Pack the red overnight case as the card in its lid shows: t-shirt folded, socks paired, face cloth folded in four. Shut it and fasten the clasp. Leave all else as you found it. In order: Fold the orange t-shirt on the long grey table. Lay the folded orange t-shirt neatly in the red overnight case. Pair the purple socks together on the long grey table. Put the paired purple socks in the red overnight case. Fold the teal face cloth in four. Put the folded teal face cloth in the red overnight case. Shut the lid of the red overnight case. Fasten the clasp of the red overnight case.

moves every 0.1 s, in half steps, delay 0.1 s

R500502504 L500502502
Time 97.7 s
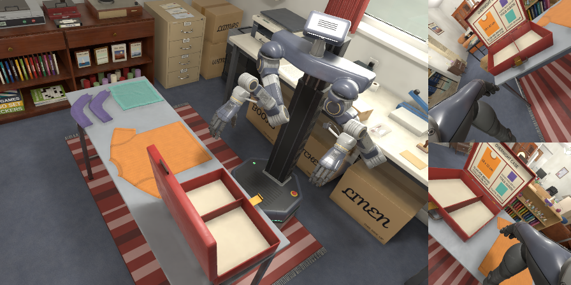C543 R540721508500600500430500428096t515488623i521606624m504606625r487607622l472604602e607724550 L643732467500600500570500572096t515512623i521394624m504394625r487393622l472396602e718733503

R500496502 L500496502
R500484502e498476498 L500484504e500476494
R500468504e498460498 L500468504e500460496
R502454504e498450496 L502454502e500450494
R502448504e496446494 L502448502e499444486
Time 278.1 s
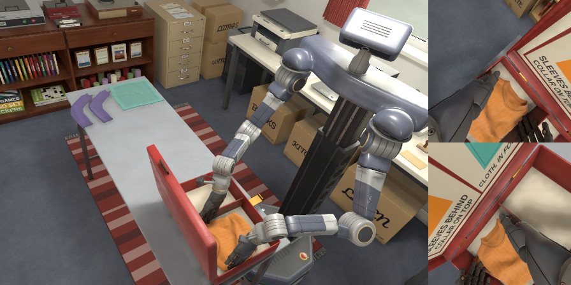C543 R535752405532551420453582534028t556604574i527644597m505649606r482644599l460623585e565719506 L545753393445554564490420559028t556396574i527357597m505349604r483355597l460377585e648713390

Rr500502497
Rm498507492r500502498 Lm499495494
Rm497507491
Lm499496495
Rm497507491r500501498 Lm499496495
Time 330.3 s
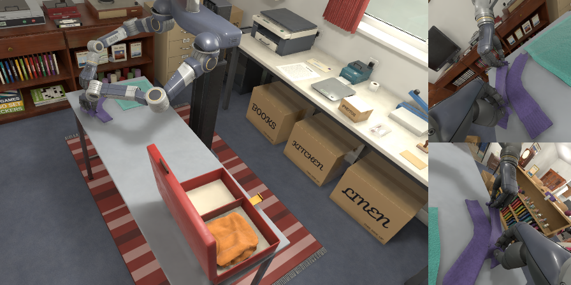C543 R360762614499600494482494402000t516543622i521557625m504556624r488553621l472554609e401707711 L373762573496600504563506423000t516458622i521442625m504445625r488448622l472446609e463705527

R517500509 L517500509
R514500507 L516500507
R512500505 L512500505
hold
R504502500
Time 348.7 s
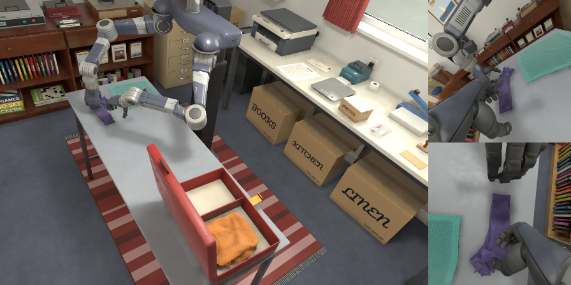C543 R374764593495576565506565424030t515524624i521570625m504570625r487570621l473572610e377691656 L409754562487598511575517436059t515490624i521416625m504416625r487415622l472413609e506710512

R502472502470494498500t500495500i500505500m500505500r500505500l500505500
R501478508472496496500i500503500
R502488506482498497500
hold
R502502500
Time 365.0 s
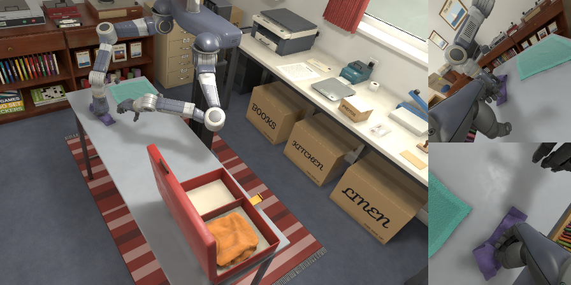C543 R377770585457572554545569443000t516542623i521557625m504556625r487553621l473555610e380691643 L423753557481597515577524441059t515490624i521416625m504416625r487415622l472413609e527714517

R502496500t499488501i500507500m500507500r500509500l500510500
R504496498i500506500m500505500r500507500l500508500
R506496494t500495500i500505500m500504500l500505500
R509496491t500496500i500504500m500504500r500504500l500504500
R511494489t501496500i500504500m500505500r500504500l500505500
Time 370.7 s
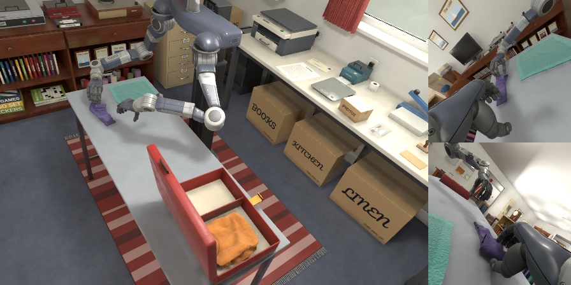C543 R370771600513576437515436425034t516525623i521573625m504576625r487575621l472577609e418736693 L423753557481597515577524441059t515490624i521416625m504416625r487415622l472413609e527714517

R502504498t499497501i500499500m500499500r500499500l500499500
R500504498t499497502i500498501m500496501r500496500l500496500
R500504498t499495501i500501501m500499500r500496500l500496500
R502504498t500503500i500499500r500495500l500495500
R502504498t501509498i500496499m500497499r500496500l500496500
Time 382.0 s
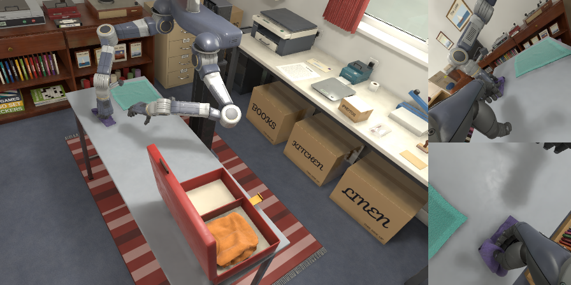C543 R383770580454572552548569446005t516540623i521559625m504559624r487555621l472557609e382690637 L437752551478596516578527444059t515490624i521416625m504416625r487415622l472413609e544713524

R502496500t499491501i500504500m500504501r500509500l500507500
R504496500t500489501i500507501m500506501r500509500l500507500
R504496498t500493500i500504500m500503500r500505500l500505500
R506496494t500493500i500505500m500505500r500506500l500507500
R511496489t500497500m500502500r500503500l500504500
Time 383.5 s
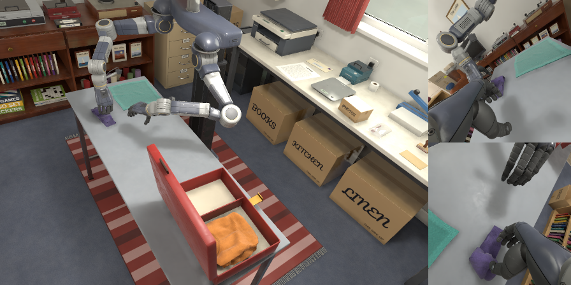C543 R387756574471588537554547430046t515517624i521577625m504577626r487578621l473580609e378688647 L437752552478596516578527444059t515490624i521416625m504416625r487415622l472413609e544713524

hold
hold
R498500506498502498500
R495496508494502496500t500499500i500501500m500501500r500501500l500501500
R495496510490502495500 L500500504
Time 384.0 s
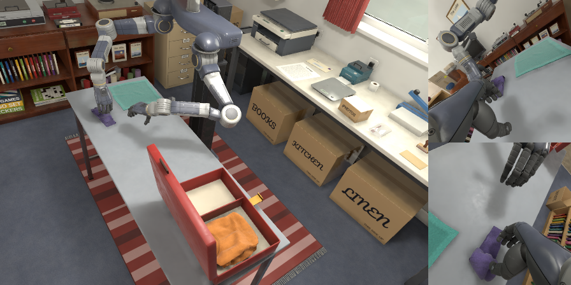C543 R387755574473590536554545429046t515516624i521577625m504578626r487578621l473580609e378688649 L437752551478596516578527444059t515490624i521416625m504416625r487415622l472413609e544713524

R495496510490502495500i500501500
R493496512488504493500
R493494512487504491500t500498500i500501500m500501500r500501500l500501500
R491494511487504491500
R491494513485504489500i500502500m500502500r500502500l500502500
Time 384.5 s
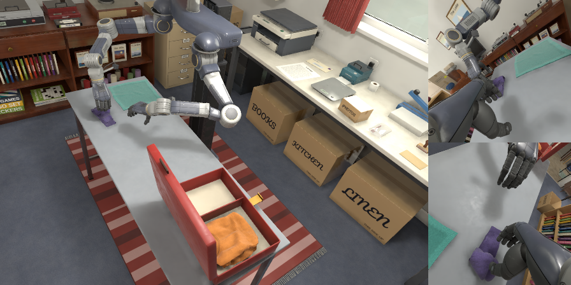C543 R385754576481595526554532423049t515515624i521579625m504579626r487579621l473581610e377692658 L437752552478596516578527444059t515490624i521416625m504416625r487415622l472413609e544713524

R489496517481504489500
R489496517479506486500t500498500i500502500m500502500r500502500l500502500e504518552
R489498519479506484500
R486498521477506484500t501498500i500502500m500502500r500502500l500502500
R484500521473508482500
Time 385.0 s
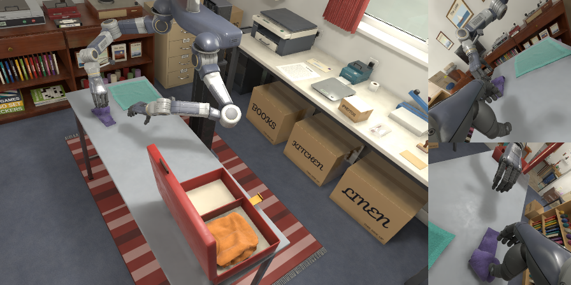C543 R382753580495600507553509416054t515513624i521581625m504581626r487581621l473584610e379699673 L437752552478596516578527444059t515490624i521416625m504416625r487415622l472413609e544713524

R484502523471508482500
R484506527471506484500t500499500
R484510527469506484500
R482514527469508484500e543550541
R482518527469508484500e544548531
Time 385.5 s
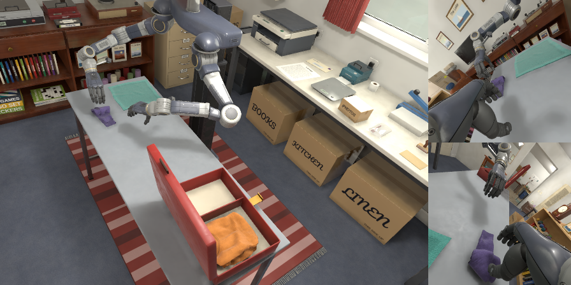C543 R378754586511597478546476414056t515511624i521582625m504582626r487582621l473585610e390714687 L437752552478596516578527444059t515490624i521416625m504416625r487415622l472413609e544713524

R484522525469506486500e545548521
R488524521471506486500
R493524516473506486500
R495524512473506486500
R497524508475504488500
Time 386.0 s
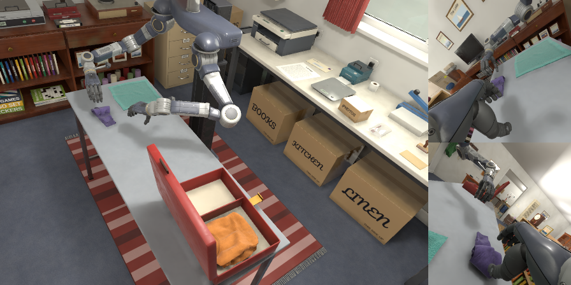C543 R375760590522585451535447423056t515511624i521582625m504582626r487582621l473585610e403728690 L437752552478596516578527444059t515490624i521416625m504416625r487415622l472413609e544713524

R500522506477504490500
R500522504481502491500
R500522504482502493500
R502520502484502493500
R502520502486502495500
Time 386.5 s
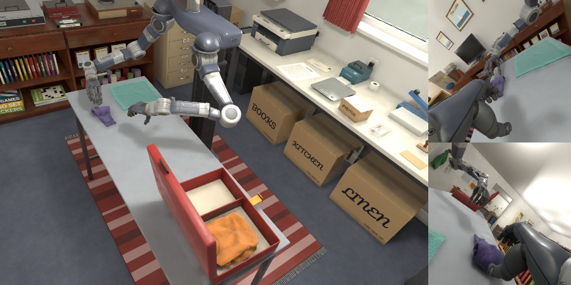C543 R375765590527572436528430434056t515511624i521582625m504582626r487582621l473585610e408734686 L437752552478596516578527444059t515490624i521416625m504416625r487415622l472413609e544713524

R502518502490502497500
R500516500496500498500
R502516498e492496495
R502516496500500500500e492496497
R502512498
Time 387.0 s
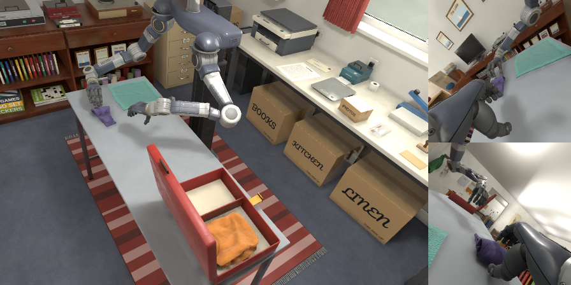C543 R375769589528568433526427437056t515511624i521582625m504582626r487582621l473585610e409735684 L437752552478596516578527444059t515490624i521416625m504416625r487415622l472413609e544713524

hold
hold
R502504500t500503500i500499500m500499500r500498500l500498500
R502504498t500507500i500496500m500498500r500496500l500495500
R502506498t500509500i500495500m500497500
R502504498498500500500t500506500r500495500l500495500
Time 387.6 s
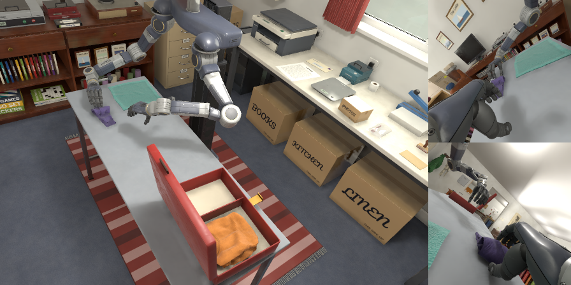C543 R376770589528568433526427437049t515516624i521580625m504581626r487580621l473581610e409735683 L437752552478596516578527444059t515490624i521416625m504416625r487415622l472413609e544713524

R502504498t500506499i500495499m500496499
R502504498t500501500i500495500m500495500r500495500l500497500
R502504498m500495500l500497500
R502506498t500501500i500497500m500495500r500496500l500497500
R502506498t500499500i500501500m501500500r500495500l500495500
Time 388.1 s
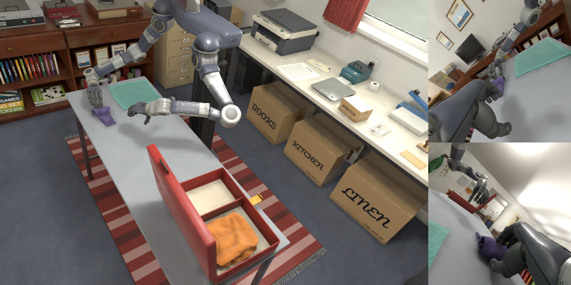C543 R376770588528568432526427437038t515521624i521573625m504575625r487574621l472576610e409735683 L437752552478596516578527444059t515490624i521416625m504416625r487415622l472413609e544713524

R502504496t500504500i500498500m500499500l500495500
R502504498t500508499i500496500m500499500r500497500
R502504498
R502504498t500507499i500496500m500497500r500498500l500498500
R502504498i500497499m500497499r500497500l500497500
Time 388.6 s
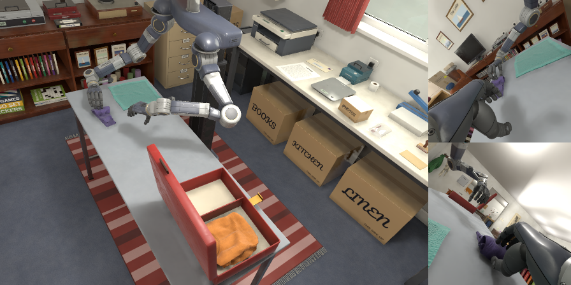C543 R376771587528568432526427437027t515529623i521569625m504573625r487569621l472571610e409735682 L437752552478596516578527444059t515490624i521416625m504416625r487415622l472413609e544713524

R502506498t500503499i500497499m500497499r500496500l500497500
R502506498t500503500i500497500m500497500l500497500
R502504498m500498500
R502504498r500499500
R502506498t500503500i500497500m500497500r500497500l500497500
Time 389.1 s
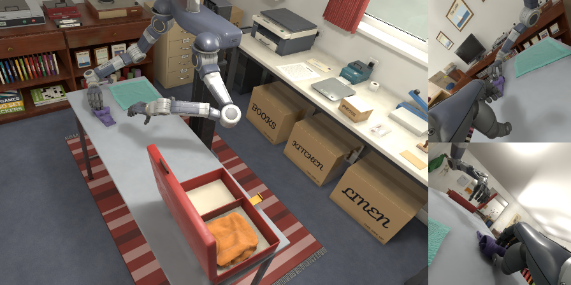C543 R377772586528568432526427437019t515533623i521565625m504568625r487565621l472567610e409736681 L437752552478596516578527444059t515490624i521416625m504416625r487415622l472413609e544713524

R502506498498500500500i500497499
R502504498t500503499i500497499m500497500r500497500l500497500
R502504498i500497499m500497499r500498500l500498500
R500506498t500502500m500498500
R500506498
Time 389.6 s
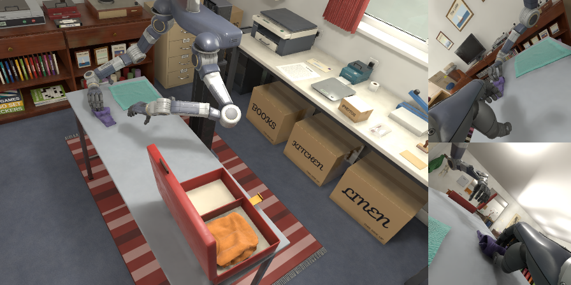C543 R377773586528567432526426438013t515536622i521562624m504565624r487561621l472563610e409736680 L437752552478596516578527444059t515490624i521416625m504416625r487415622l472413609e544713524

Rr500499500
R502502500t500502500i500497500m500498500r500498500l500498500
hold
Rt500502499
Rt500503499i499496499m500498499r500498500l501498500
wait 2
R502500500502500500500
R502498498506498502500
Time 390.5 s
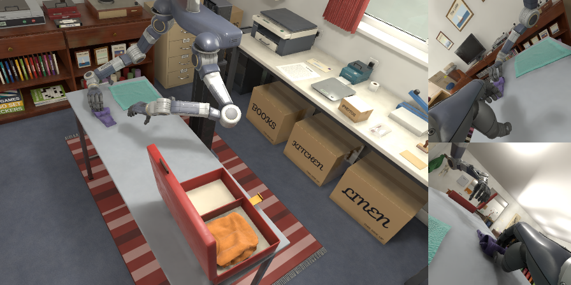C543 R377773585528567432526426438010t515537623i521561625m504563624r487557621l473559610e409736680 L437752552478596516578527444059t515490624i521416625m504416625r487415622l472413609e544713524

R502498498508498505500
R500496498508498503500
R502496500508498503500m500499500
R502496498508498505500
R502496498510500505500
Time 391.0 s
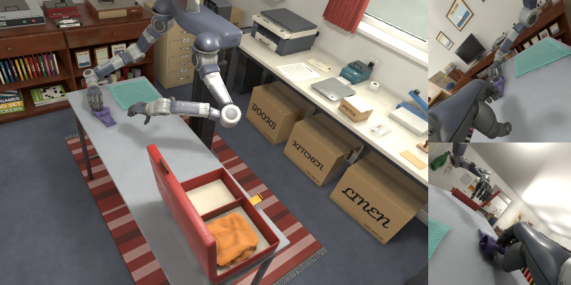C543 R377772585527573437529432433009t515537623i521561625m504562624r487557621l473559610e407734682 L437752552478596516578527444059t515490624i521416625m504416625r487415622l472413609e544713524

R502494498510498505500
R502494498512498505500m500499500e483484511
R502494496514498507500
R504494496514498507500
R504492496514496507500
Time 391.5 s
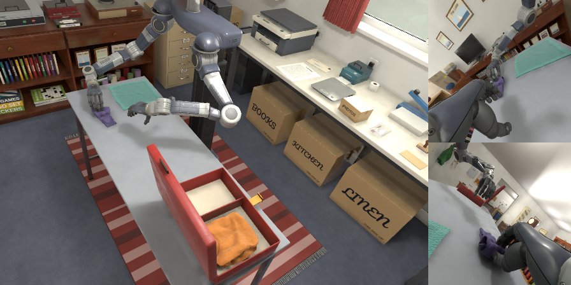C543 R377771584524581447534441426009t515537623i521560625m504562625r487557621l473559610e404731684 L437752552478596516578527444059t515490624i521416625m504416625r487415622l472413609e544713524

R504492496516496507500
R504492494517496509500
R504492494519496509500m500499500
R506490494519494509500
R507490492521494512500e462462497
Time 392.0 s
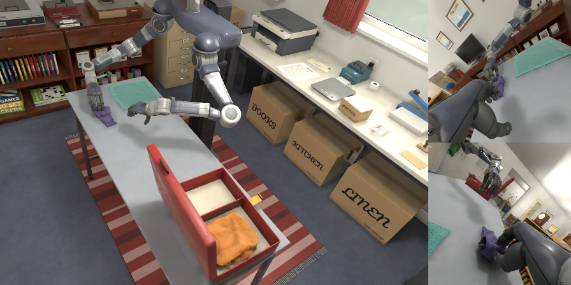C543 R378769583519590462541457419009t515537623i520560625m504562625r487557621l473559610e398726684 L437752552478596516578527444059t515490624i521416625m504416625r487415622l472413609e544713524

R507492490521494512500t500504499e460458493
R509492491521494512500
R509492491523494512500i500497499
R509494491525494514500r500499500l500499500
R509494491525494516500 L504502500
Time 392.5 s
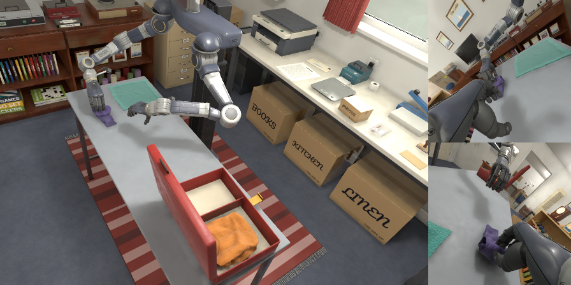C543 R380766581510598483549480415009t515537623i521560624m504562625r487557621l473559610e388715680 L437752552478596516578527444059t515490624i521416625m504416625r487415622l472413609e544713524

R511496489523494516500 L508502499
R513496489523494516500i500497500 L510500499
R513498489525494516500e469450458 L512500497
R513498489525494516500m500499500 L514500495
R513500489525494516500i500496499m500498500 L514500495
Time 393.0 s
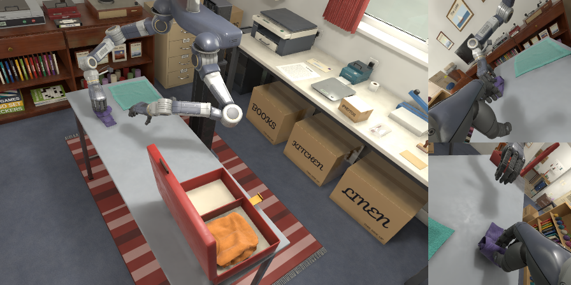C543 R382765579495600507555508417009t515537623i521560625m504562625r487556621l473558610e380703669 L439752551478596516578527444059t515490624i521416625m504416625r487415622l472413609e547713526

R513500489523494516500t501505499 L514500497
R511502489523494516500r500499500l500499500 L514500497
R511502491523494516500 L512500497
R511504491521496518500i500496499m500498499 L510502497
R511506489519496515500t500506498r500499500e500468446 L512502499
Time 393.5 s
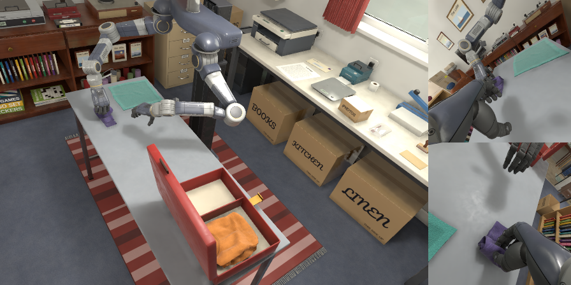C543 R384765576479594528556535425008t516537623i521559625m504560625r487556621l473557610e378695654 L443751549478596516578527444059t515490624i521416625m504416625r487415622l472413609e550713527

R511506491519494513500 L512500499
R511506491517494513500 L510500499
R511508493517496513500 L510502497
R511506493515496513500 L510502497
R508506495515496513500 L510500499502498502500
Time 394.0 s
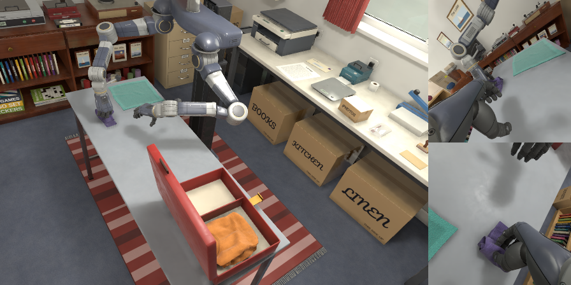C543 R386766574466584542553554435007t516537623i521559625m504560625r487555621l473557610e380691641 L445751548478596516578527444059t515490624i521416625m504416625r487415622l472413609e552712529

R508506495513498511500 L508500499502496502500
R508508495511498511500 L508500499502496502500
R506508496511498511500 L508500501500496502500
R506508496509498509500 L508502501500496502500e510492503
R506506496510498507500 L506502498e508494501
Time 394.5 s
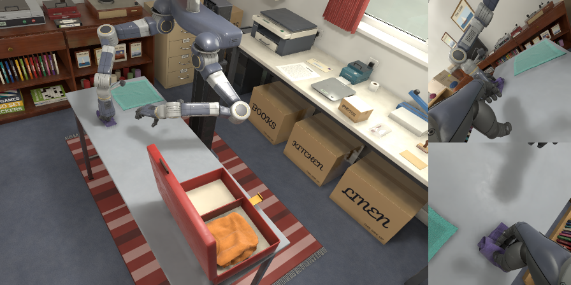C543 R388768572456574551548567443007t516537623i521559625m504560625r487555621l473557610e384690631 L448751547475596516580529447059t515490624i521416625m504416625r487415622l472413609e556712533

R506506496508498507500 L506500498500498500500e506496502
R504506496508500507500 L504500500502496500500e506498504
R504506498508500507500 L504500500
R504506498506498506500 L506500500500498502500
R504506498506498504500 L506502498
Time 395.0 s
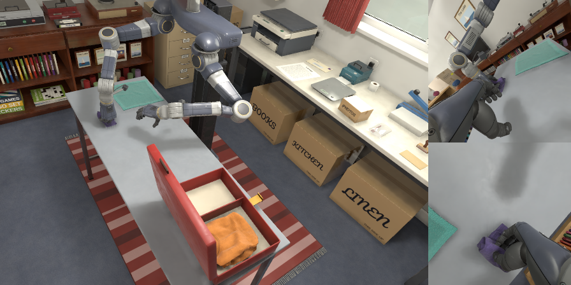C543 R389769571451567556544574449007t516537623i521559625m504560625r487555621l473557610e388690625 L449751547474595516581530449059t515490624i521416625m504416625r487415622l472413609e558712535

R504506500506500504500 L504502500500498500500
hold
hold
hold
hold
R502502498
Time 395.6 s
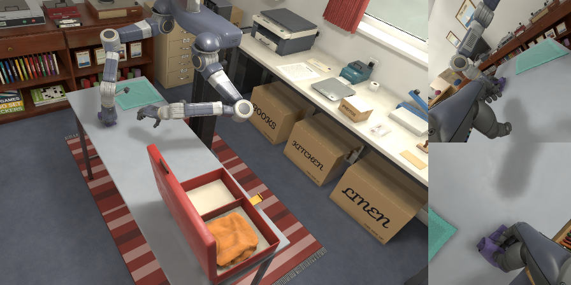C543 R390769571450564558542577452007t516537623i521559625m504560625r487555621l473557610e389690623 L449751546474595516581531450059t515490624i521416625m504416625r487415622l472413609e558712535

R506504494
R508504495
R506504496
R502500498t500503499i500497499m500499500r500502500l500501500
R500498500t500496500i500502500m500503500r500507500l500506500
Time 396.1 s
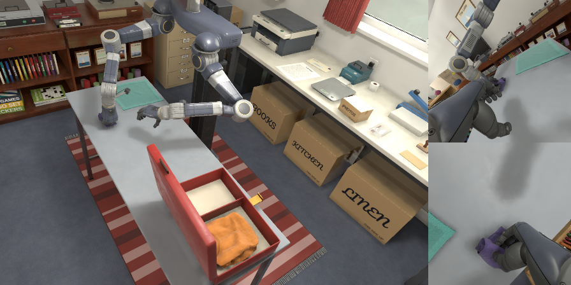C543 R391770569450564558542577452007t516537623i521559625m504560625r487555621l473557610e391691621 L449751546474595516581531450059t515490624i521416625m504416625r487415622l472413609e558712535

R500496500t500492501i500505500m500504501r500509500l500509500
R502496500m500504500r500508500l500506500
R504496500t499491501i500507500m500505500r500507500l500507500
R506496498t500495500i500504500
R506496494t500495500i500505500m500505500r500505500l500507500
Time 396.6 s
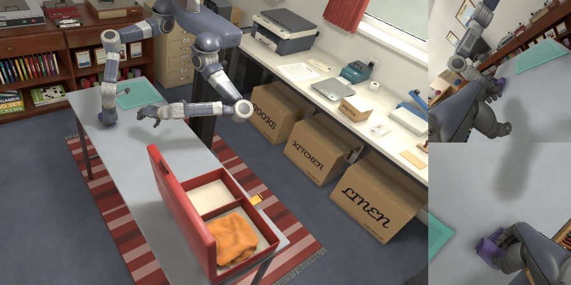C543 R391768569450564558542577452023t515528624i521566625m504565625r487566621l473567610e391690621 L449751546474595516581531450059t515490624i521416625m504416625r487415622l472413609e558712535

R509494491
R513492487t500495500i500505500m500505500r500505500l500505500e509486483
R515488483
R515480485492500493500t500495500i500505500m500505500r500505500l500505500
R513472489485500487500
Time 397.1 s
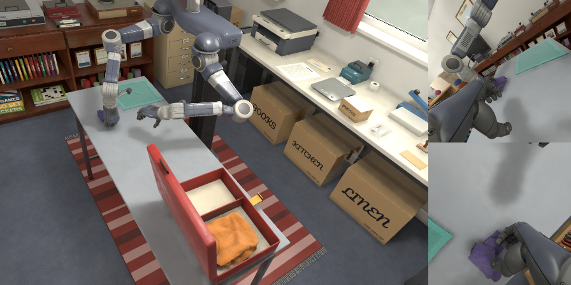C543 R394766565450565557543576451035t515522624i521572625m504572625r487572621l472574610e392688618 L449751546474595516581531450059t515490624i521416625m504416625r487415622l472413609e558712535

R506468494479502482500t500495500i500505500m500505500r500505500l500505500
R502466500477504480500
R495464508475504480500t500495500i500505500m500505500r500505500l500504500
R491464513475504480500
R484472521475504480500t500495500i500504500m500505500r500505500l500505499e467500572
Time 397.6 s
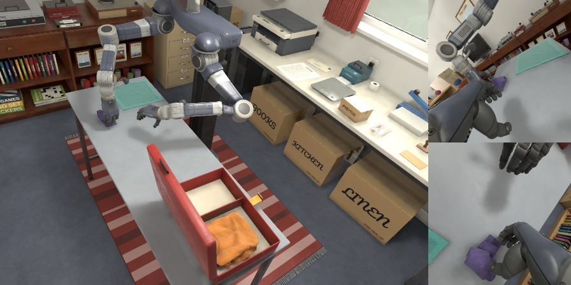C543 R396757563464583543553556436048t515516624i521579625m504578625r487579621l472581610e383687633 L449751546474595516581531450059t515490624i521416625m504416625r487415622l472413609e558712535

R482480523477504480500i500503500e473504572
R489490517485504487500e485506545
Rl500501500e495500516
hold
hold
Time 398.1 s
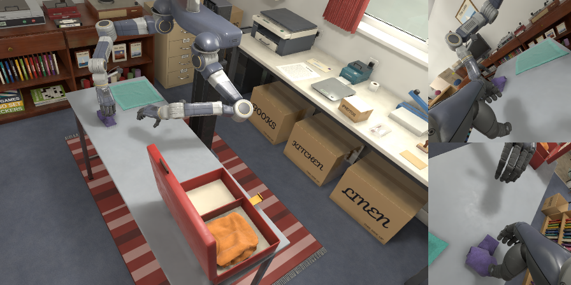C543 R393753567475592532557540428056t515512624i521582625m504582625r487583621l472585609e379688643 L449751546474595516581531450059t515490624i521416625m504416625r487415622l472413609e558712535

R497498508498502500500 L500500502
R493496516496504500500m500499500l500499500 L498500504
R489494519496504498500 L496500506498502500500
R491494519496506496500t500501500i500499500r500499500 L496500506t500501500m500499500
R490494521494506496500 L496502504498502498500
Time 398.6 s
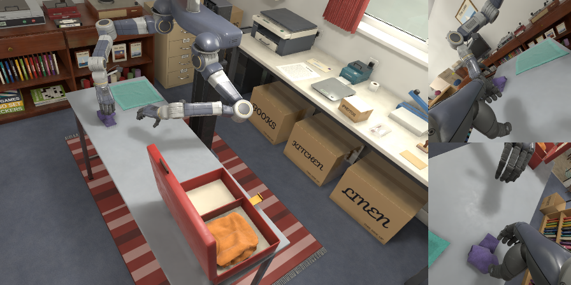C543 R392752569477593530555538426056t515511624i521582625m504582625r487583621l472584609e378688648 L449751547474595516581530449059t515490624i521416625m504416625r487415622l472413609e557712534

R490494523494506498500t500502500 L494502504
R488494525494508498500t500501500 L494500506
R488492527494508496500r500499500l500499500 L492498505498500498500i500499500r500499500l500499500
R488490531492508495500m500499500 L489498507498502498500
R485490535490510495500t500501500m501500500r500499500l500499500e496498552 L487500509498502498500
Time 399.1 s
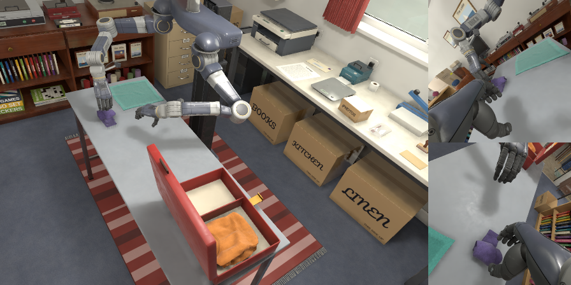C543 R389750575482595526551531420054t515513624i521581625m504582625r487582621l472584609e376690659 L447750547476596515581528448060t515491624i521416625m504415625r487415622l472413609e554711531

R485490537490510495500t500505500i500497500m500499500e498498556 L483500509498502498500
R485490541490512493500t500501500i500498500m500498500r500499500l500499500e502502558 L481498511498504498500
R485488545490512493500t500504500i500498500m500499500 L479498510498504496500
R482488547488514493500t500499500r500498500l500499500 L477498512496502496500
R482490551488518493500m500499500r500499500 L473498516494504496500
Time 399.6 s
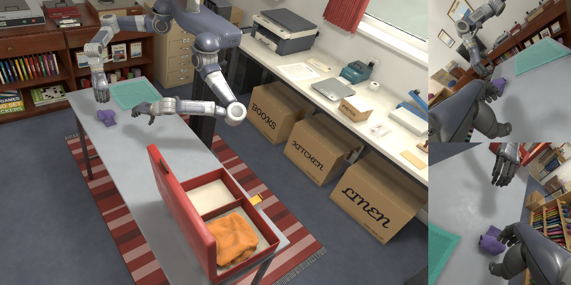C543 R384746586490598518543521412049t515516624i521579625m504580625r487581621l472582609e377692677 L441750549480597514580525446061t515491624i521415625m504415625r487415622l472412609e547710524

R482490557490520495500t500499500m500501500r500499500l500499500 L467498518494506494500
R483490561490524497500m500498500r500499500e524502578 L460496519493508489500e428472448
R485490563490526497500m500501500l500499500e532500581 L454496525491510489500e414466445
R487490567490526497500t500505500i500498500m500499500r500499500e540506581 L446494528489510489500
R487490569490526497500t500501500m500498500r500499500l500498500e548510582 L442494530491510489500
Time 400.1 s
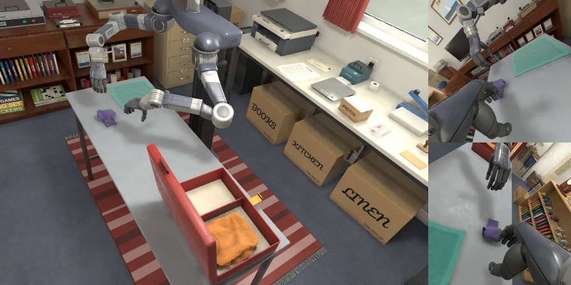C543 R380743601497600509524510403049t515515624i521579625m504580625r487579621l472581609e386695699 L431749555489599509578514438061t515491624i521415625m504415625r487415622l472412609e526704511

R489490569490528497500t500504500m500498500r500499500e554508578 L439494532491510489500
R491492568490528499500t500499500i500499500m500497500r500498500e559508573 L437496533489510489500
R493496566490530499500t500504500i500498500m500500501e563510565 L437498535487510487500
R493498566492530499500t500499500m500498500l500499500e566510559 L439502536485510485500
R493496566494530500500t500504500i500498500m500499500r500499500e568506555 L439504538483510485500
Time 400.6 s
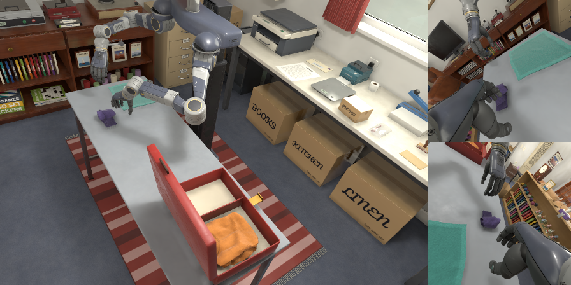C543 R376741619500600500496500400043t515519624i521576625m504577626r487577622l472579609e404698719 L413747563502600498572497431061t515491624i521415625m504415625r487415622l472412609e494696508

R495496566494528502500t499500500i500500501m500499500r500499500l500498500e571504547 L437506537481510485500
R495498562494528502500t500499500i500499500m500499500e569504541 L439508538479510484500
R498500556496528502500t500500499r500499500 L443512538481510485500
R499500544496526502500t500499500m500499500r500499500 L449514534483510487500
R500498532496524502500t500501500r500499500 L456514531483510487500
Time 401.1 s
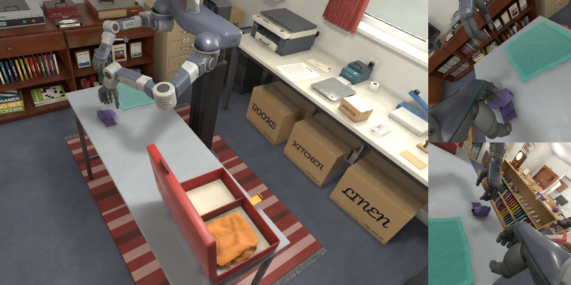C543 R374740636498600494470494405041t515519624i521574625m504576625r487576622l472577609e423701730 L397749572517596480563474427061t515491624i521415625m504415625r487415622l472412609e464688520

R501500518496520500500m500499500 L462516527483510487500
R504502506498514500500 L468518526483508487500
L472526526481506489500
R502500500500502500500 L474532524481504489500
L481536519483504489500e457496567
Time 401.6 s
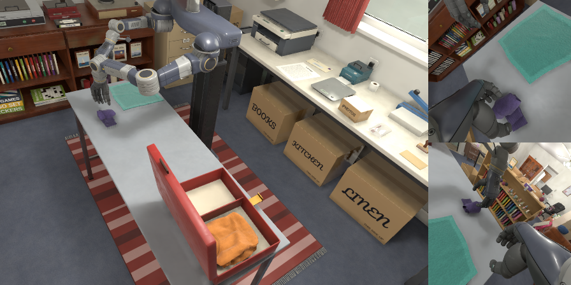C543 R374740639497600492457491410040t515520624i521574625m504575625r487575622l472577609e428702731 L387754579528588462552453429061t515491624i521415625m504415625r487415622l472412609e447687538

Rt500499500 L487538515485504491500
L491534511486504493500
L496530506490504493500
L500526502494502496500
L502526500
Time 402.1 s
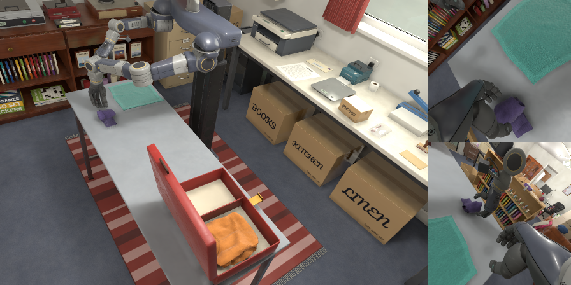C543 R374739639497600492457491410040t515519624i521574625m504575625r487575622l472577609e428702731 L384763582534580451545440434061t515491624i521415625m504415625r487415622l472412609e441689551

L502522498
L504520496
L504520496
L504520496
hold
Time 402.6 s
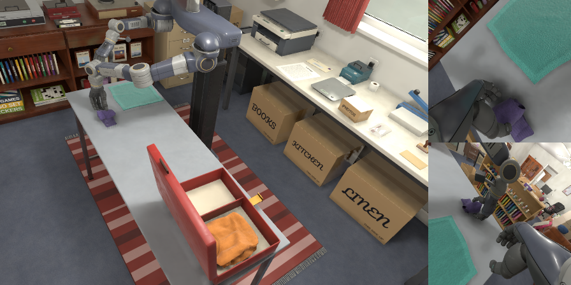C543 R374739639497600492457491410041t515519624i521574625m504575625r487575622l472577609e428702731 L384769581534580451545440434061t515491624i521415625m504415625r487415622l472412609e441692552

hold
hold
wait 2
R504502498 L504500498
hold
R504502498
